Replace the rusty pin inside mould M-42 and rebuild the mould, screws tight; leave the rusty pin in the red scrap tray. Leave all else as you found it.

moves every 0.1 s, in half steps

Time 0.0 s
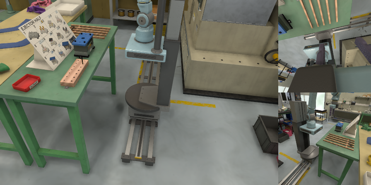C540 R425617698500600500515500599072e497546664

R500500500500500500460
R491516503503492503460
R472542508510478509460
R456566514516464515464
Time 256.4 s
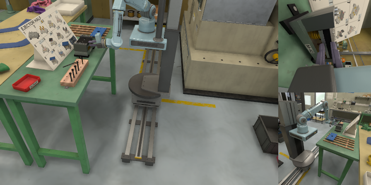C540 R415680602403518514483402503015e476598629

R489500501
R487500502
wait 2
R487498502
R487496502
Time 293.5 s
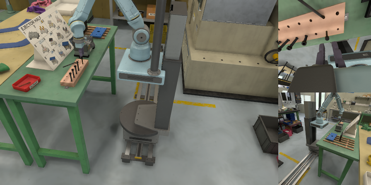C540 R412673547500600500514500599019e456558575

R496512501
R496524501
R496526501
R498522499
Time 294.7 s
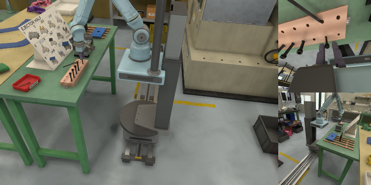C540 R411680548500600500514500599018e451562574

hold
R500500500
hold
hold
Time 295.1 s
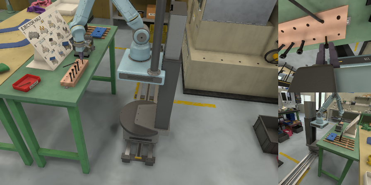C540 R411680548500600500513500599010e451562574

hold
hold
hold
R500476500
R500452500
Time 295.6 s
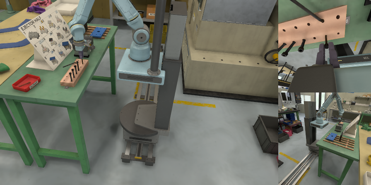C540 R411677548500600500513500599010e452561574

R502434501
R500426500
R499412502
R500404508
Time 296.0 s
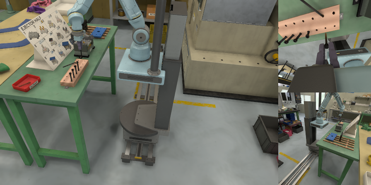C540 R411659549500600500513500599010e463554577

R500418537
R499444568
R496472593
R497492601
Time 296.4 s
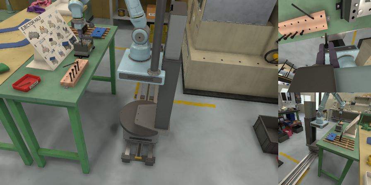C540 R411648564500600500513500599010e474550582

R496502605
R496502605
R497502603
R497504603
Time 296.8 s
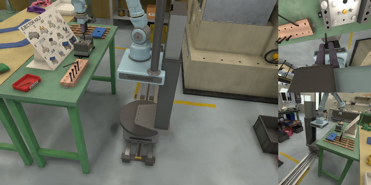C540 R410649587500600500513500599010e476549588

R497510603
R496520593
R498538558
R500548521
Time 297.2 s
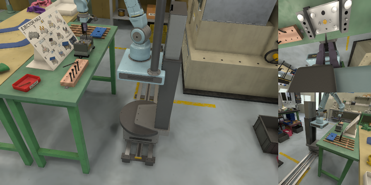C540 R410655604500600500513500599010e473551595

R499532502
R500512500
hold
hold
hold
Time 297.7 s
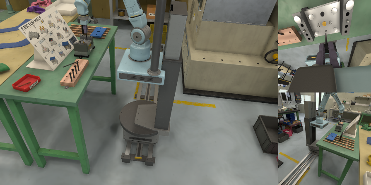C540 R410658604500600500513500599010e471552596

R500504500
R500508500
R499512502
R501512502
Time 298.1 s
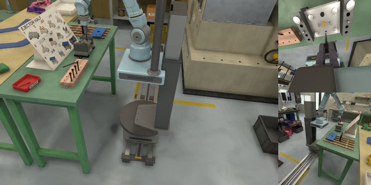C540 R410660604500600500513500599010e470553597

R501512502501502498500
R500510500e493504510
R498510499500500500500
R500510500
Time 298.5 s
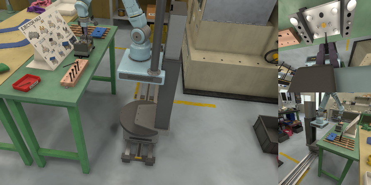C540 R410662604501600500514500599010e468554598

R500512500
R500512500
R500512500
R500508500
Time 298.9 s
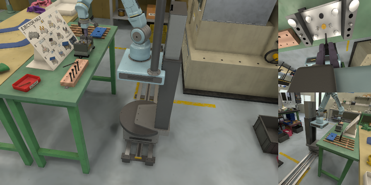C540 R410665604500600500514500599010e466554599

R500504500
hold
hold
R500512500
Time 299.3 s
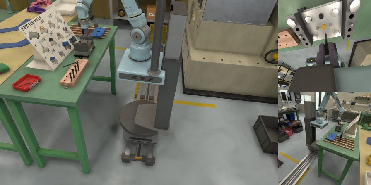C540 R410665604501600500514500599010e466555599

R500526500
R500532500
R500532500
R500530500
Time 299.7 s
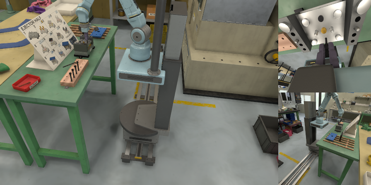C540 R410672604501600500514500599010e462557600

R500530500
R500528500
R500524500
R500520500
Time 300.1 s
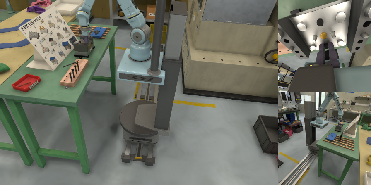C540 R410678604501600500514500599010e457560601

R502516501
R502510501
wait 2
R500506500
R500502500500500500510
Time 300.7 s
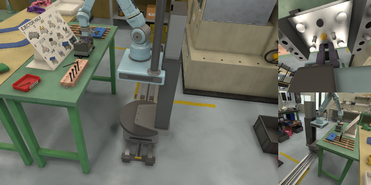C540 R410679604501600500514500599010e456560601

R501502498500500500508
R501500498
R501494498
R501486498
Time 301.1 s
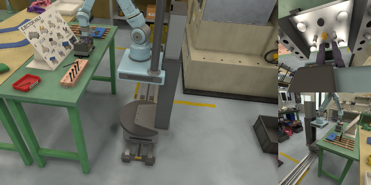C540 R410678603501600500514500599018e457560601

R500470500
R500454500500500500510
R500442500
R498436499
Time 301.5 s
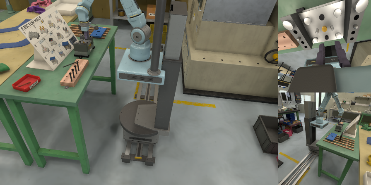C540 R410667603500600500514500599028e463556599

R498446499
R500460500
R500478500
hold
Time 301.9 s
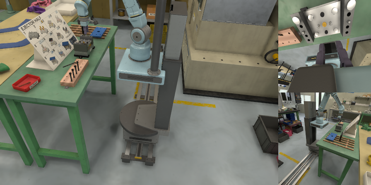C540 R410660603501600500514500599028e469553597

hold
B500499500
B500496500
B500489500
B501481500
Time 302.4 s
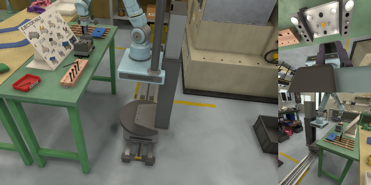C540 R410660605501600500514500599028e469553599

B501473500
B500466500
B501458500
B502452500
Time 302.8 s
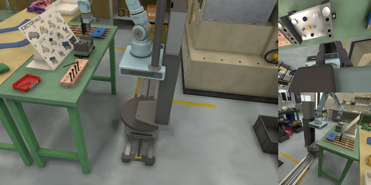C540 R412660620501600500514500599028e471553614

B501447500
B501443500
B502438500
B501436500
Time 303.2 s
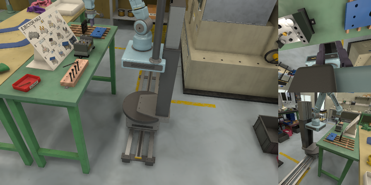C540 R415660645501600500514500599028e474553638

B501433500
B502432500
B502432500
B501433500
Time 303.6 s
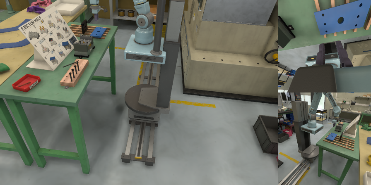C540 R419660674501600500514500599028e478553668

B501434501
B502436501
B502439500
B501443500
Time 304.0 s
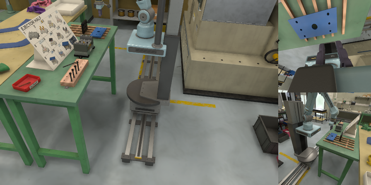C540 R422660702501600500514500599028e482553696

B500449500
B501455500
B501461500
B501467500
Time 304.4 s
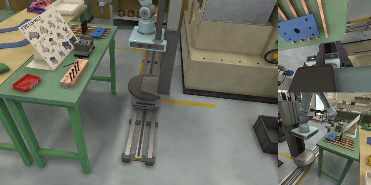C540 R425660722501600500514500599028e485553716

B501475500
B500483500
B500491500
hold
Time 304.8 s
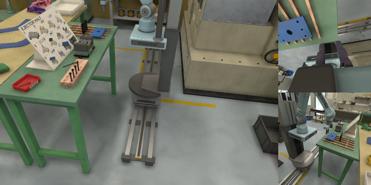C540 R426660730501600500514500599028e486553724

hold
hold
hold
hold
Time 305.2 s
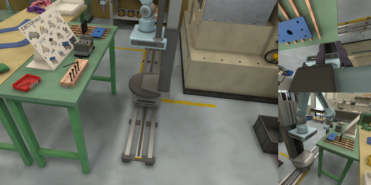C540 R426660730501600500514500599028e486553724

R483500480500478500500
R464502458500456500500
R453504447500444500500
R454502445500442500500
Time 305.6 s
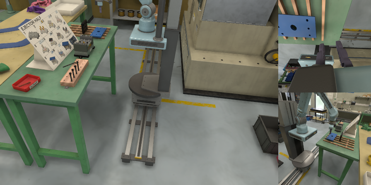C540 R419661721500600500480500598028e481555724

R452500444500440500500
R452502444500440500500
R452502444500440500500
R454502445500440500500
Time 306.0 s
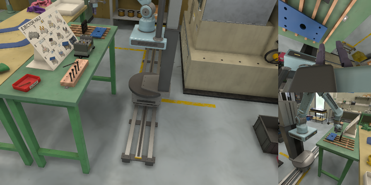C540 R409661711501600501443500582028e472559723

R452502444500440500500
R451502446500440500500
R452502444500440500500
R454502445500440500500
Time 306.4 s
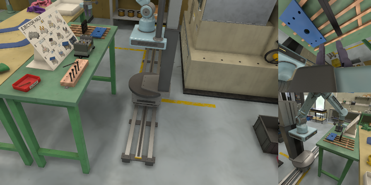C540 R397661697501600501410500543028e463566722

R458504450500440500500
R466508461500446500500
R475522472500468500500
R484536483500490500500
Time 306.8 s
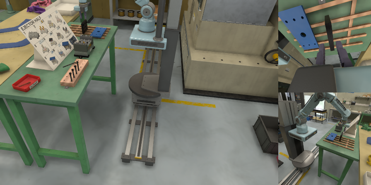C540 R391665689501600501401501513028e455572719

R492528491
hold
hold
hold
hold
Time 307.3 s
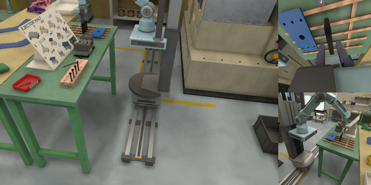C540 R390667688501600501401501512028e453574719

R500510500498500501500
R500522500
R500532500
R500534500
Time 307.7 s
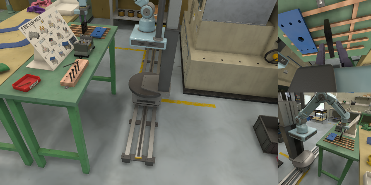C540 R390671688500600500401500512028e451576719

R500530500
R498522499
R496514499
R494510500500500500472
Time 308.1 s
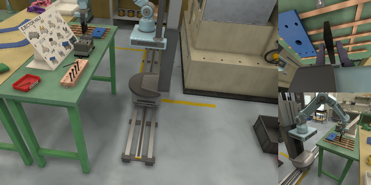C540 R390676688500600500401500513028e449578719

R493504502
hold
R498500499
hold
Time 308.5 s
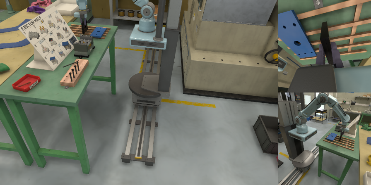C540 R389677688500600500401500513015e448579719

hold
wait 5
R500496500
R500492500
R501486498
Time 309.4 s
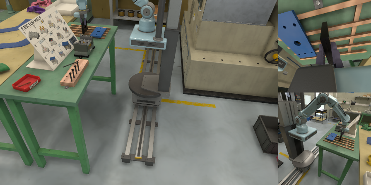C540 R389677688501600500401501512015e448579719

R501478498
R500466500
R500464500
R500468500
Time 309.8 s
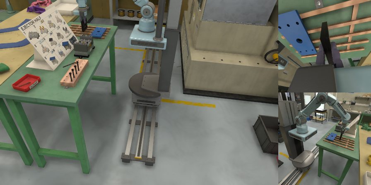C540 R389673688501600500401501513015e450577719

R500480500e503496503
Re501500504
hold
hold
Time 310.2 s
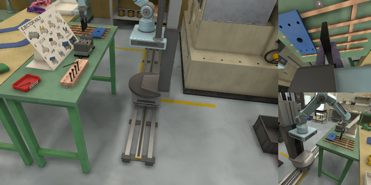C540 R389671688501600500401501513015e450577720

R501464498
R504438495
R508430486
R516440475503500503500
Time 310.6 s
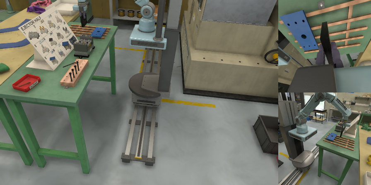C540 R390661686500600500401500513015e454573719

R518452461504500516500
R522462452504500528500
R531470438507500533500
R537474425506500535500
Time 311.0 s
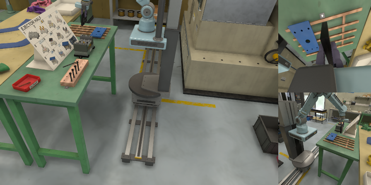C540 R395654674480598503403480512015e464564712

R541472416506500537500
R542472414506500537500
R540474414506500537500
R537478415505500539500
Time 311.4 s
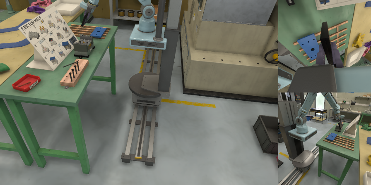C540 R403650655454589506412454511015e476557697

R532484413505500539500
R527490416505500539500
R517498422507502540500
R514502425507502540500
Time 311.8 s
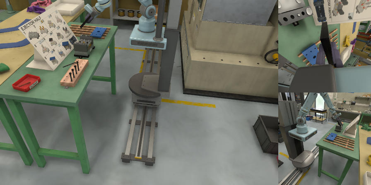C540 R408650637431572510429430509015e482557681

R507506425505500539500
R502510428505500539500
R501514427507500540500
R501518425507500542500
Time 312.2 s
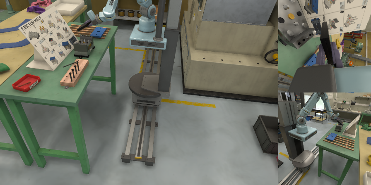C540 R409654621414549512451413506015e481565663

R501518427505502541500
R500516429505502539500
R500516437507500540500
R503516449508500538500
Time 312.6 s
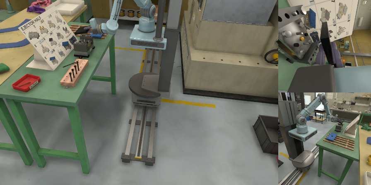C540 R408658606403522513478403502015e482579644

R503526461506500529500
R502536471502500521500
R498544487503500518500
R499540498504500514500
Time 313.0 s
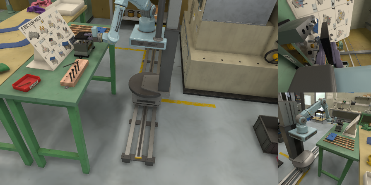C540 R408667601401508514492400501015e483592632

R499522502502500509500
hold
hold
hold
hold
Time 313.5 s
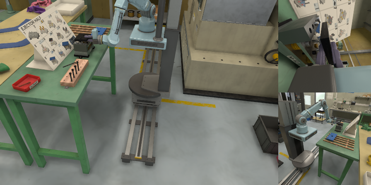C540 R408670601401507514493400501015e483596629

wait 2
R501494502
hold
R502494501503500505500
hold
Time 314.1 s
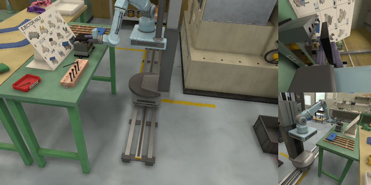C540 R408670601401507514493400500015e483595629

hold
R499500502502500507500
R499506504
R499510502502500509500
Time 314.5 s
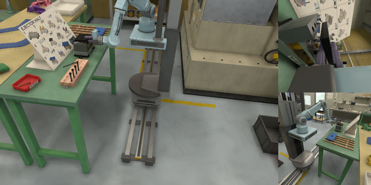C540 R408671601401505513495400500015e483597628

R501508502502500509500e495520490
R502508501502500507500e493516494
R499504502e500510494
R500500500e504506495
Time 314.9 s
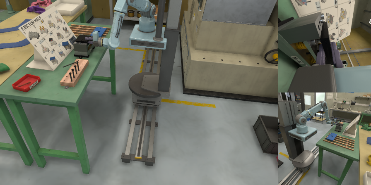C540 R408674602401503514497400500015e482600627

Re503504497
hold
R501494502503500505500
hold
R500496500
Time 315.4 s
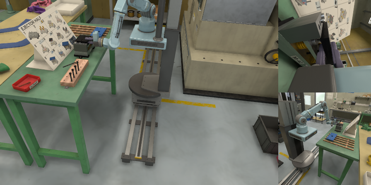C540 R408674602401502514498400500015e482601627

R500498500
R501498502
R501500502501500502500
R502500501
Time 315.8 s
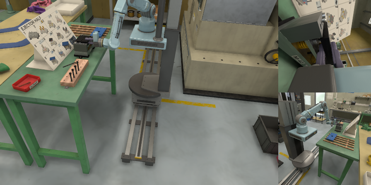C540 R408674602401502514498400500015e481601627

R500500500502500501500
R502500501501500498500
R502500501501500498500
R501498502
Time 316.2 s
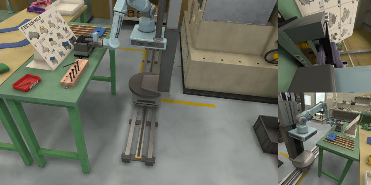C540 R408676602401506513494400500015e480601627

R502496501501502502500
hold
R501494502501500502500
hold
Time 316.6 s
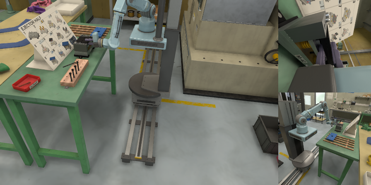C540 R408676602401506513494400500015e480601628

hold
R502494501502502501500
R502496499501500498500
R502494499501500496500
